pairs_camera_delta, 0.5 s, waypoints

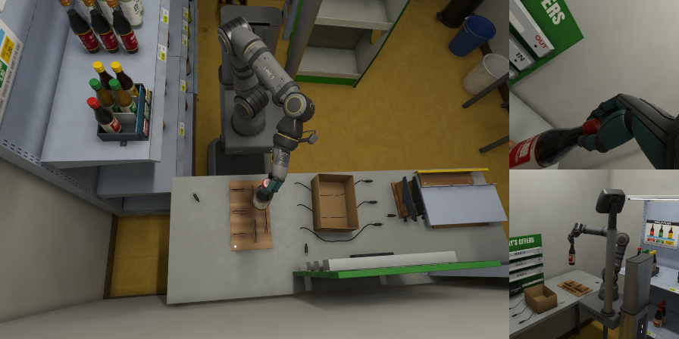R 38 42 733, -37 58 73, -11 75 -65, 23, tips 14 20 106, 18 55 106, 3 56 107. Base. Camera 1098, 9 -35 -93

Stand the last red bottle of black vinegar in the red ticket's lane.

position x=-208 y=-42 z=-7 rotation rx=+0.1 ry=-0.1 rz=+0.8 grip=-15 thumb thumb_x=+0 thumb_y=+19 thumb_z=-5 index index_x=-1 index_y=-11 index_z=-3 middle middle_x=+1 middle_y=-9 middle_z=-3
